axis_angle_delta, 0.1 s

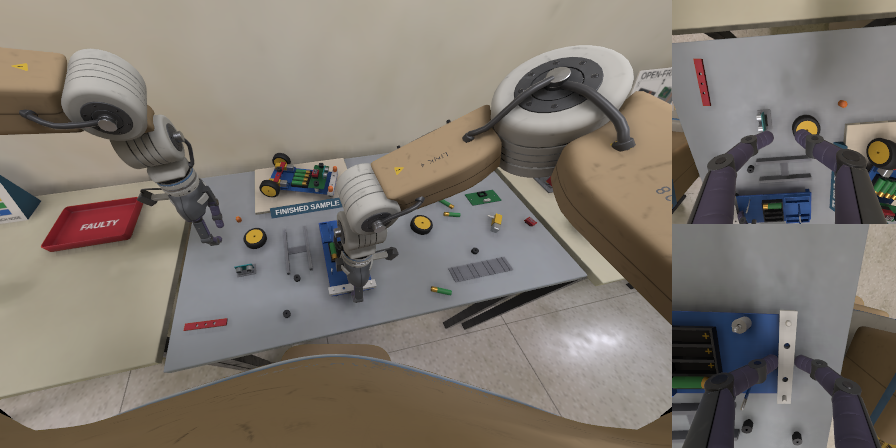R 294 -40 834, -4 0 -100, -98 -18 4, 17, tips 0 -14 143, 0 20 146. L 386 272 936, 1 0 -100, 99 17 1, 24, tips 0 21 146, 0 -20 147. Base. Head 0 54. Camera 94 2 1374, 58 0 -81, 0 -100 0

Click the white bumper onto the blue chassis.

right position: -0.1 0.0 0.1; rotation: 0.31 0.84 0.44 0.1; gripper: 1.8; thumb: 0.0 -0.1 0.1
left position: 0.0 0.0 0.0; gripper: 2.4; thumb: 0.0 0.0 0.0; index: 0.0 0.0 0.0
base: 0.0 0.0 0.0
head: 0.1 0.0
